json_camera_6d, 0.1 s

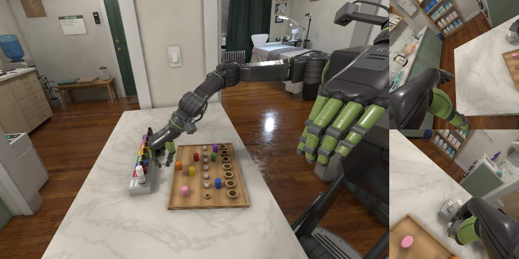R -104 114 671, 3 88 47, -99 10 -13, 3, tips 15 34 124, 16 59 125, 6 44 65, -10 42 57, -21 41 52. L 217 15 314, 7 88 48, 91 -25 33, 96, tips 15 12 123, 21 -106 124, 4 -106 125, -13 -107 122, -28 -104 102. Base. Camera 511, -6 -88 -48
{"right": {"position": [-0.104, 0.114, 0.671], "rotation": [0.158, 0.461, -0.873, -0.987, 0.096, -0.127], "gripper": 0.003, "thumb": [0.015, 0.034, 0.124], "index": [0.016, 0.059, 0.125], "middle": [0.006, 0.044, 0.065], "ring": [-0.010, 0.042, 0.057], "little": [-0.021, 0.041, 0.052]}, "left": {"position": [0.217, 0.015, 0.314], "rotation": [-0.409, -0.412, 0.814, 0.910, -0.249, 0.332], "gripper": 0.096, "thumb": [0.015, 0.012, 0.123], "index": [0.021, -0.106, 0.124], "middle": [0.004, -0.106, 0.125], "ring": [-0.013, -0.107, 0.122], "little": [-0.028, -0.104, 0.102]}, "base": [0.000, 0.000, 0.000]}

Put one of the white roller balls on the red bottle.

{"right": {"position": [-0.147, 0.098, 0.685], "rotation": [0.157, 0.461, -0.874, -0.987, 0.091, -0.130], "gripper": 0.000, "thumb": [0.015, 0.041, 0.122], "index": [0.017, 0.053, 0.123], "middle": [0.006, 0.044, 0.065], "ring": [-0.010, 0.043, 0.057], "little": [-0.021, 0.041, 0.052]}, "left": {"position": [0.216, 0.015, 0.314], "rotation": [-0.409, -0.411, 0.814, 0.910, -0.249, 0.332], "gripper": 0.096, "thumb": [0.015, 0.012, 0.123], "index": [0.021, -0.106, 0.124], "middle": [0.004, -0.106, 0.125], "ring": [-0.013, -0.107, 0.122], "little": [-0.028, -0.104, 0.102]}, "base": [0.000, 0.000, 0.000]}
